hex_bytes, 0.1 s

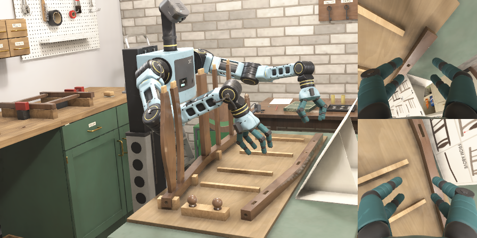R 239 463 1536, 39 92 4, 63 -24 -74, 54, tips 19 -35 131, 19 35 131, -19 35 131, -19 -34 131. L 542 475 1956, 8 94 -33, 99 -6 9, 53, tips 19 35 131, 19 -35 131, -19 -34 131, -19 35 131. Base. Camera 599, -2 22 98, 100 7 0

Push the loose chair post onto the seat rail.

7AE8A386880278377884F80080080080080080080080080080080080082B82582F7C587691D865800800800800800800800800800800800800800800800
